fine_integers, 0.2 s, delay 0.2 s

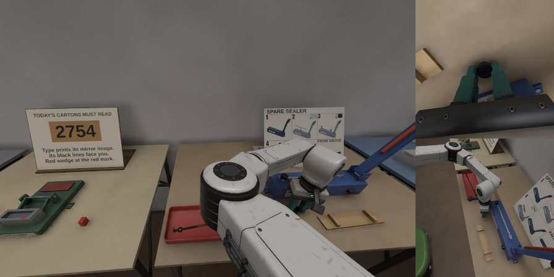R 765 -193 22, 0 0 -100, 37 93 0, 26. Base. Camera 530 180 515, 83 -14 -54, -17 -99 0
76455,-19318,2210,5856,30828,39,2602,0,0,0

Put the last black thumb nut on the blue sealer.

76448,-19308,4432,4704,31032,40,25,-1,-1,1
